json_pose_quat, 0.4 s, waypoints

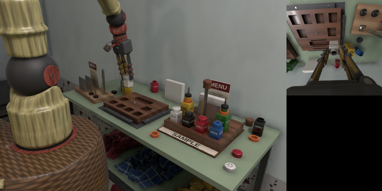R 563 86 150, 21 -5 -98, 23 97 0, 34. Base. Camera -282 -547 460, 78 50 -37, 54 -84 1
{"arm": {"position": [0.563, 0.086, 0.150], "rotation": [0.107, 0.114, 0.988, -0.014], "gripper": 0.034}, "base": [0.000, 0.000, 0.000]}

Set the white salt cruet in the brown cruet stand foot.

{"arm": {"position": [0.480, 0.101, 0.126], "rotation": [0.100, 0.111, 0.989, -0.014], "gripper": 0.030}}
